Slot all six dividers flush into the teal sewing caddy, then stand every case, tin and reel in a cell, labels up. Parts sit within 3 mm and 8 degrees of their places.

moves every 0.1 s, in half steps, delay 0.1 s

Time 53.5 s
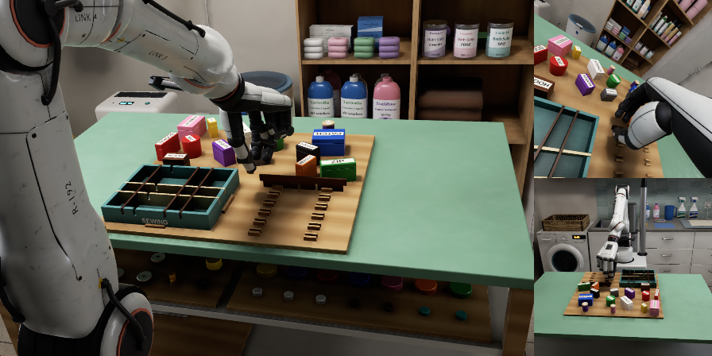C528 R486621494505600507548491587022t521545677i534588678m509588678r486557593l470556584e441519367

R531500494499480498500
R531500494501480498500
R532500495502480499500
R532500495500480500500
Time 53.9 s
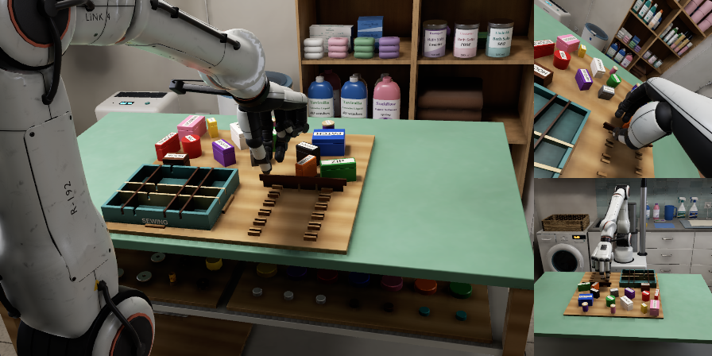C528 R493621493504600508534491594022t521545677i534588678m509588678r486557593l470556584e442519369

R522500496500484500500
hold
hold
R499500498
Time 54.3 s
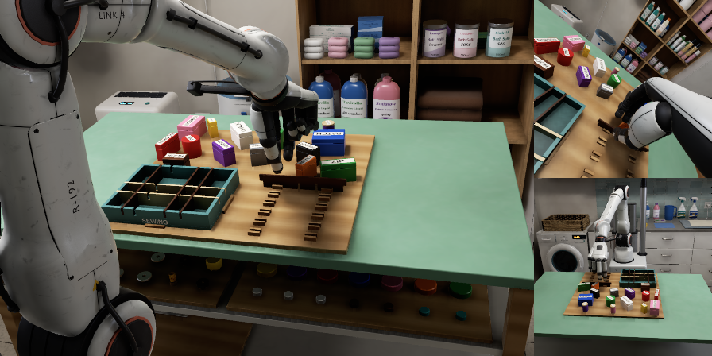C528 R496621493503600508525491596022t521545677i534588678m509588678r486557593l470556584e444519371

hold
R500504500t500504500i500497500m500496500
R500524500t500506500i500495500m500494500
R499542498t500506500i500495500m500494500
R499540498t500505500i500495500m500494500
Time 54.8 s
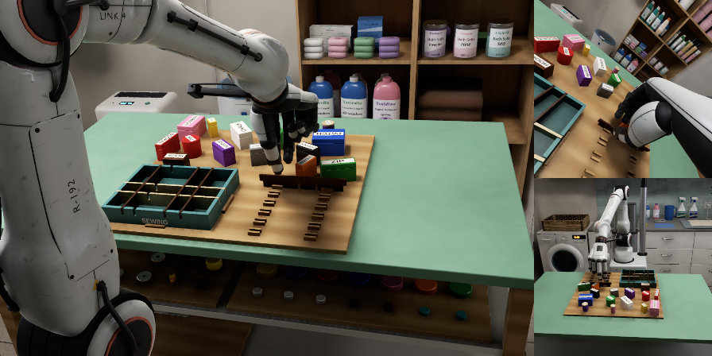C528 R496625493503600508525491596013t521549677i534584678m509583678r486557593l470556584e445519373

R499526498t500505500i500495500m500494500
R499514498t500505500i500494500m500494500
Rt500505500i500494500m500495500
Rt500500499i500494499m500499499
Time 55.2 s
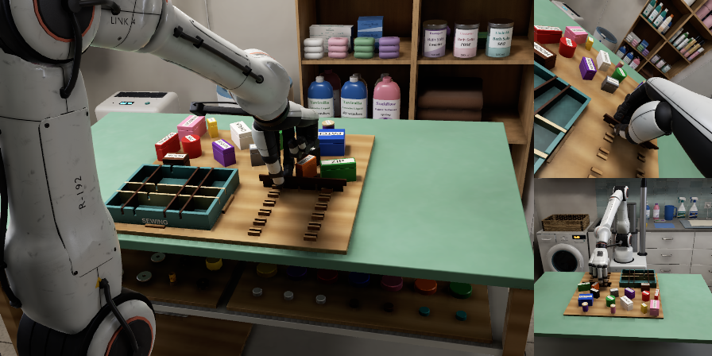C528 R496630493503600508526491596002t521554677i534578678m509577679r486557593l470556584e446520375

Rt501508497i499497498m499495497r500500499l500500499
R500498500t501516494i498496497m499493496r500500496l500500496
R500492500t502521493i498494497m499491496l501500496
R499476498r500500496l501501496
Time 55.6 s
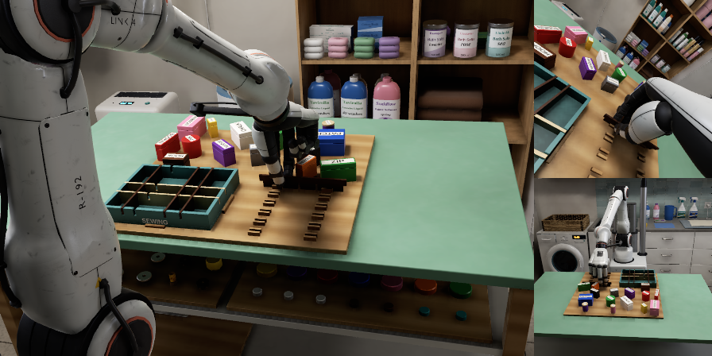C528 R496630493503600508526491596000t521555676i534577677m509576678r486557592l470556583e446520375

R499458498r500500496l501501497
R500440500t502518494i498492497m499490495r500500496l501501497
R496436499500504500500r500501496l500501497
R484452500500512500500r500501496l500501497
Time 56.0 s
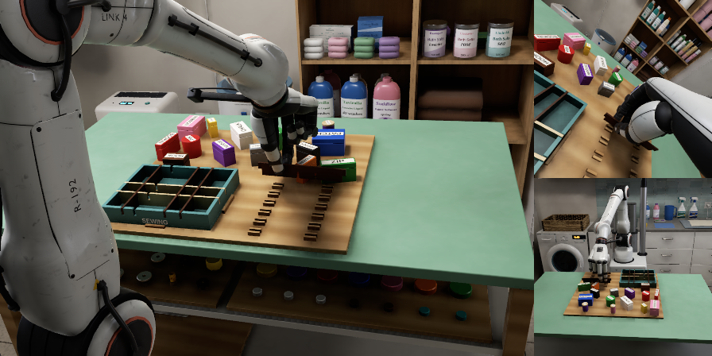C528 R496620493504600509526491596000t521557676i534577678m509576678r486557586l470557577e443519370

R473474501500518500500
R469484502498522501500r499501497l500501497
R468490503498524501500
R466496505500524500500r499502498l500501498
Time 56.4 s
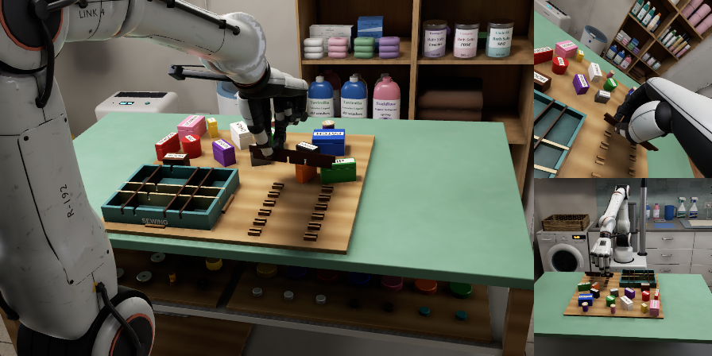C528 R491614493504600508537491592000t521557676i534577678m509576678r486558582l470558574e441519366

R466500505500526500500
R468498505500526500500
R468500503500524500500r500502499
R464500504500528500500
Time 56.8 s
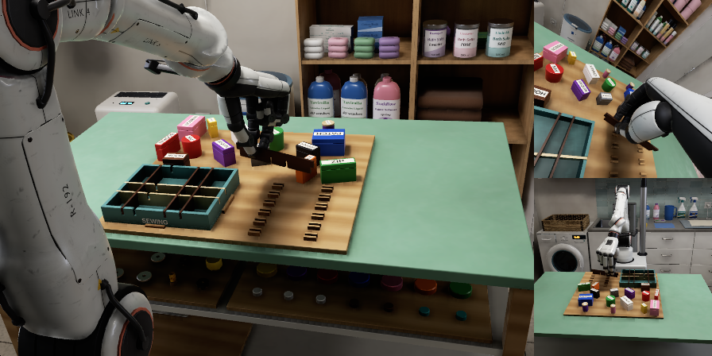C528 R483614494506600507557491582000t521557676i534577678m509576678r486559580l469559573e441519365

R450502505498540501500
R436502509498548501500
R426504510498556501500
R418504512498562501500
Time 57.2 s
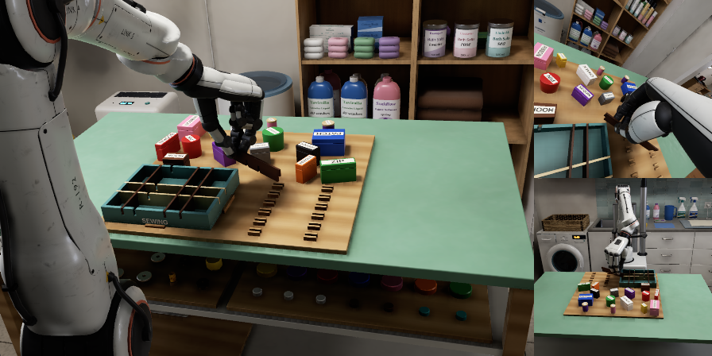C528 R472614496508600505579491560000t521557676i534577678m509576678r486561580l469559573e441519373

R412506513498566501500
R412508511496566501500
R410508512497568503500
R409508510497568505500
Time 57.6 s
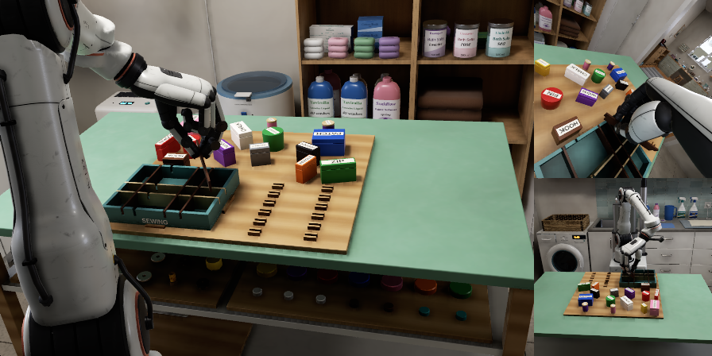C528 R455615498510599502597490520000t521557676i534577678m509576678r486561580l469559573e437522388

R424508508497556505500
R445508504497540503500
R469506502497524503500
R489502499
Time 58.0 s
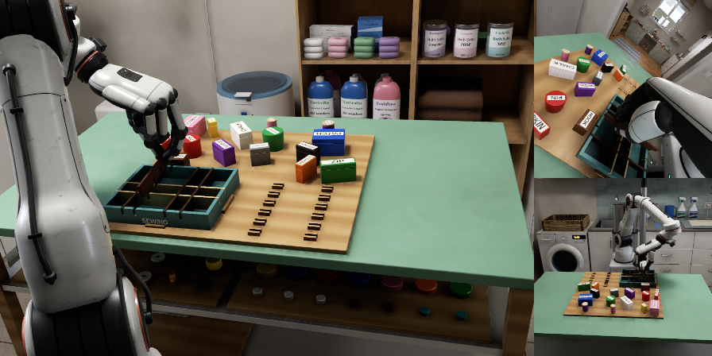C528 R439616500510599498597490478000t521557676i534577678m509576678r486561580l469559573e428530407

R499500498
hold
R501500498499500502500
R501508498497498505500
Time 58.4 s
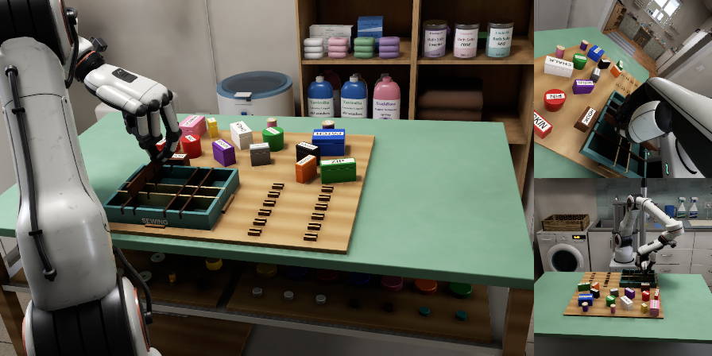C528 R437616500509600496596491474000t521557676i534577678m509576678r486561580l469559573e428531409

R502524499497494505500
R502528499497494505500
R503520497
R503510495
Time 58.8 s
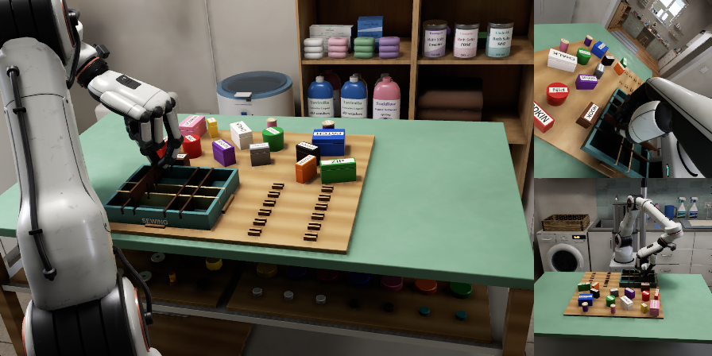C528 R437621500506600494597493477000t521557676i534577678m509576678r486561580l469559573e428532410

R500506494t501517494
R498508494
R497514497
R499516496
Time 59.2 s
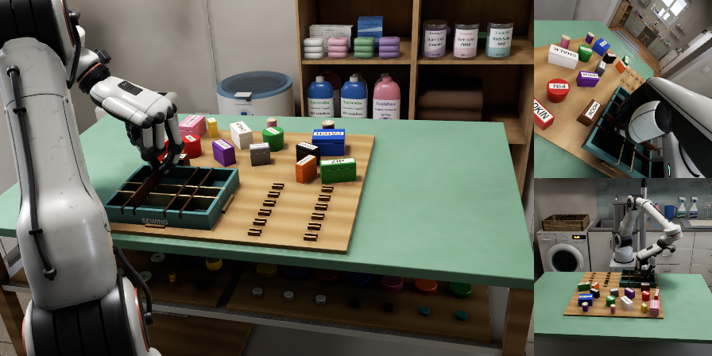C528 R437624500506600495597493477000t521557676i534577678m509576678r486561580l469559573e428532411

R505510495
R507502496
R506500500
R503500503
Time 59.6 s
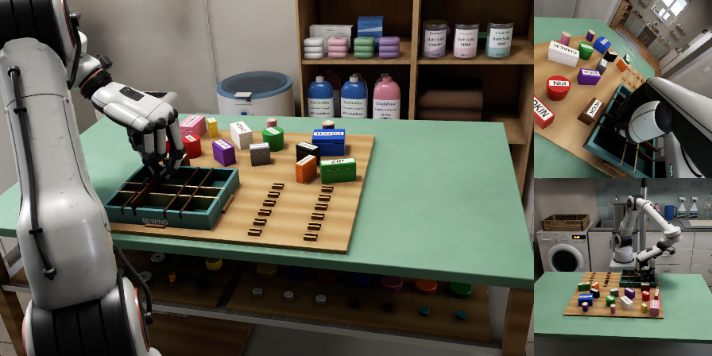C528 R437626500505600494597493477000t521557676i534577678m509576678r486561580l469559573e428532411

R497500503
hold
R500500494
hold
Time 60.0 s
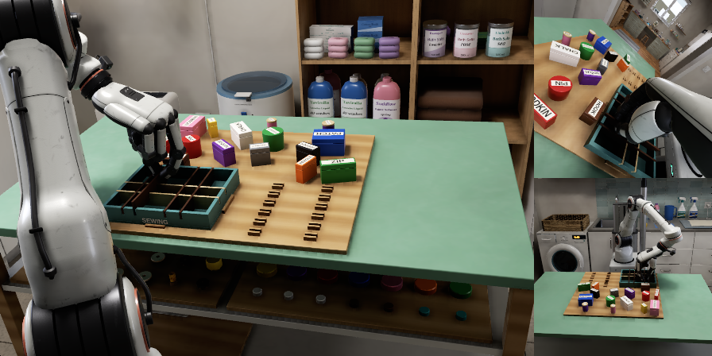C528 R437626501506600494597493477000t521557676i534577678m509576678r486561580l469559573e428533412

R501498496
hold
hold
Rt500509497i499496499m500495498
Rt501500500i500499500m500499500
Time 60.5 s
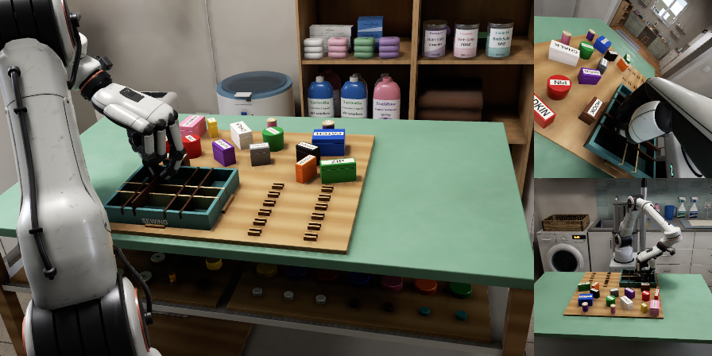C528 R437626500505600494597493477000t521557676i534577678m509576678r486561580l469559573e428532411

R501496498t500499500i500501500m500501500
Rt500499500i500502500m500502500
R501492498t500499500i500502500m500502500
R502482499t500498500i500503500m500503500
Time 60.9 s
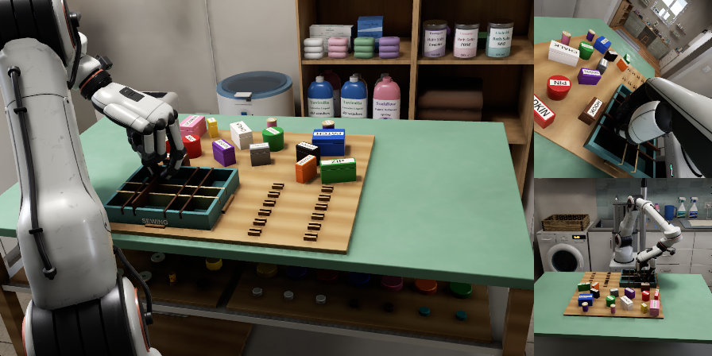C528 R437626500505600494597493477004t521554677i534579678m509579679r486561580l469559573e428532411

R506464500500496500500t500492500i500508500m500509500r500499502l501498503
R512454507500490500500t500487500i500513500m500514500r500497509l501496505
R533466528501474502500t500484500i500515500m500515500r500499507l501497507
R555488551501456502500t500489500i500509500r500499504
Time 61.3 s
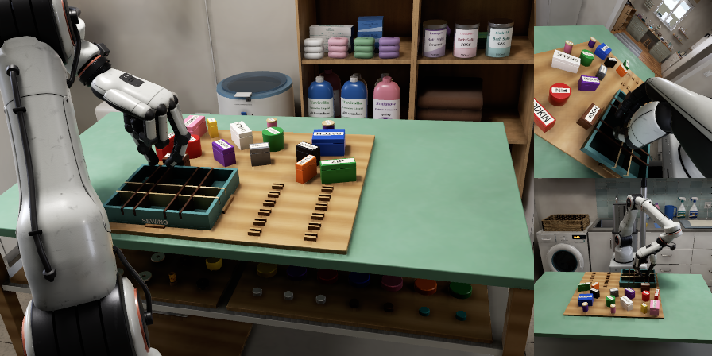C528 R440618503505600495599494487030t521541677i534592678m509592678r486558587l470556578e429530408

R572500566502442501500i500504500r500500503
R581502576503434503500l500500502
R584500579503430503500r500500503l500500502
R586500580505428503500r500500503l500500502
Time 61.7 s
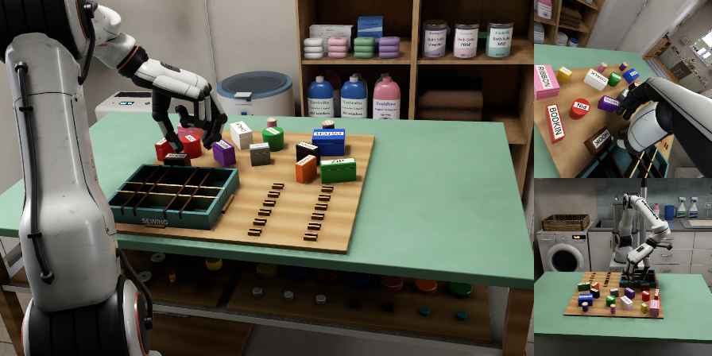C528 R454619518505600496596497528039t521536677i534596678m509597678r486558590l469556581e434529407

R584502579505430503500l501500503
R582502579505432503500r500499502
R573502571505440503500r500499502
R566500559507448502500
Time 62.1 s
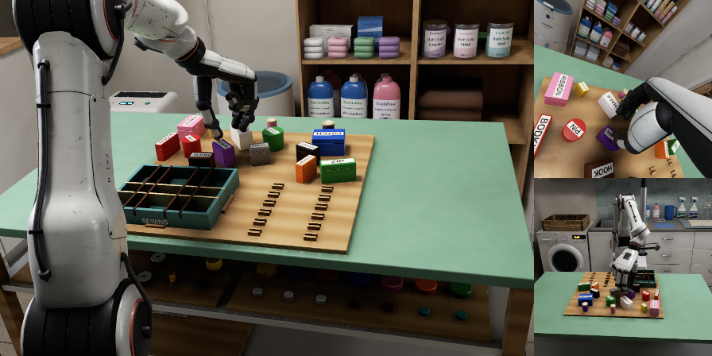C528 R473620537503600496565501576040t521536677i534596678m509597678r486557593l470556584e445531410

R560498554507452502500
R558498553504456501500
R555500551504458501500
R550502548504458501500
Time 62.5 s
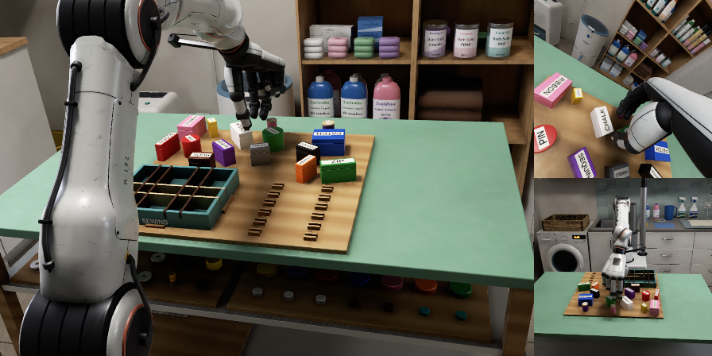C528 R484620548502600498539501592040t521536677i534596678m509597678r486557594l470556584e451535416

R545500542505464503500
R536500534503472503500
R522498519502484501500
R506500507502494501500
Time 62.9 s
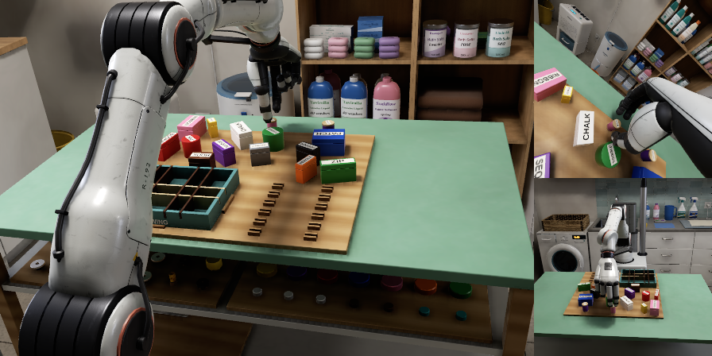C528 R493621556501600498515501599040t521536677i534596678m509597678r486557594l470556584e460543425

hold
hold
hold
hold
hold
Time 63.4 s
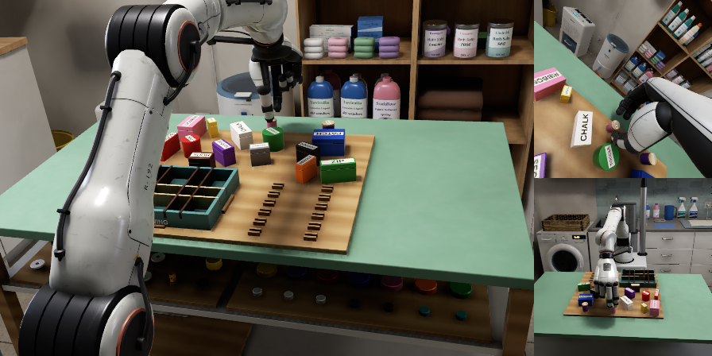C528 R493621557501600499514500599040t521536677i534596678m509597678r486557594l470556584e460544425

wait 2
R499518498t500506500i500495500m500494500
R500536500
R500536500t500505500i500495500m500494499
R499522498t500505500i500495500m500494499
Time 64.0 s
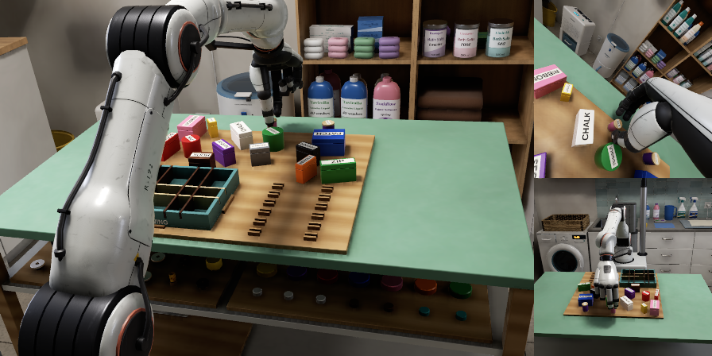C528 R493626557501600499514501599029t521541677i534592678m509591678r486557594l470556584e461545426

R499510496t500504500i500495500m500494500
R499502498t500505500i500495500
Rt500505500i500495500m500495500
Rt499500500i500495500m500499500
